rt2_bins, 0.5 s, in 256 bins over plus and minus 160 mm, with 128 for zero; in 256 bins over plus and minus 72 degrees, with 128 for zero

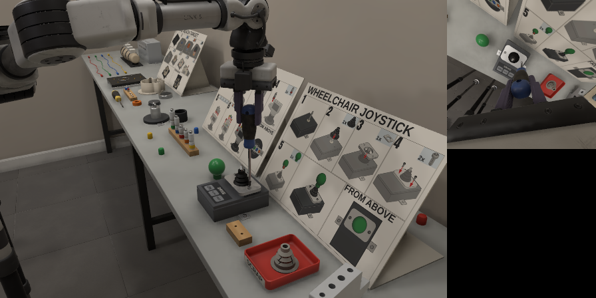R 656 -363 237, 1 1 -100, 57 -82 0, 31. Base. Camera 172 -988 541, 50 75 -43, 82 -57 -4

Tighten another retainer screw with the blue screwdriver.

0 126 128 129 128 128 228 203 128 128 128
